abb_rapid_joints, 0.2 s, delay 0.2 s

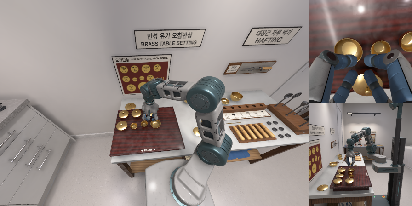R joints 49 -93 21 100 3 59 5, 458 140 177, 2 -2 -100, 81 59 1, 25, tips 0 -21 158, 22 0 157, 0 22 157, -21 0 157. Torso joints 590. Base. Camera 20 155 783, 69 -6 -72, -9 -100 0
MoveAbsJ [48.8,-93.1,20.7,100.1,3.2,58.9,5.3], vmax, fine, tool0;
g_MoveTo 24.6;
Set_thumb [0.0,-21.5,157.6];
Set_index [22.2,0.0,157.1];
Set_middle [0.0,22.1,157.3];
Set_ring [-21.3,0.0,157.4];
Set_torso [589.8];
Set_base [0.0,0.0,0.0];

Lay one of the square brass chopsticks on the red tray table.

MoveAbsJ [61.1,-93.3,16.0,108.4,4.0,55.7,4.6], vmax, fine, tool0;
g_MoveTo 25.0;
Set_thumb [0.0,-21.7,157.7];
Set_index [22.1,0.0,157.3];
Set_middle [0.0,22.1,157.4];
Set_ring [-21.7,0.0,157.6];
Set_torso [587.9];
Set_base [0.1,0.0,0.0];
